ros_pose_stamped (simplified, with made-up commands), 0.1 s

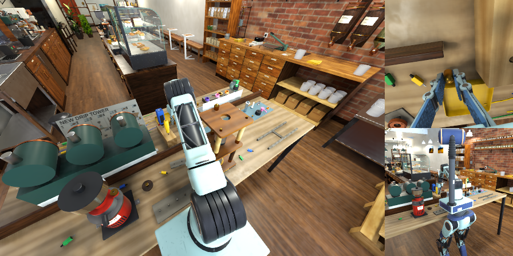R 704 -179 48, 21 3 -98, -13 99 0, 21. Base. Head -32 45. Camera -11 92 723, 60 -37 -71, -52 -85 0
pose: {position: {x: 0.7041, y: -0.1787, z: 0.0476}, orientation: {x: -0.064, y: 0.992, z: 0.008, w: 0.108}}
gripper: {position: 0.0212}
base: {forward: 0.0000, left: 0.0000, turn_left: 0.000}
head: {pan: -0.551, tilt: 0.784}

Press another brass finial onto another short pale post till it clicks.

pose: {position: {x: 0.7048, y: -0.1791, z: 0.0502}, orientation: {x: -0.064, y: 0.992, z: 0.008, w: 0.108}}
gripper: {position: 0.0119}
base: {forward: -0.0002, left: -0.0001, turn_left: 0.000}
